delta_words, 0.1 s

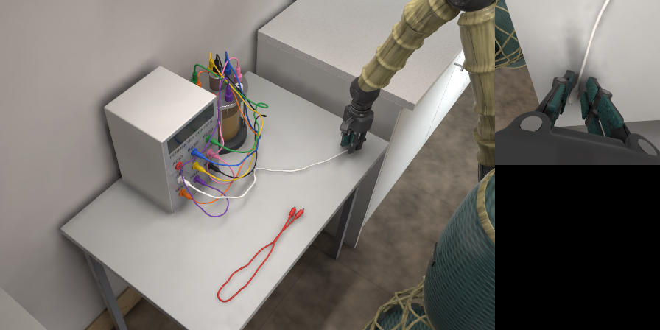R 362 1249 1154, 0 100 0, -50 0 86, 25. Base. Camera 1283, 1 76 65, 100 -2 0

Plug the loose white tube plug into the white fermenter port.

R down 6 tipaway 0 B500500500
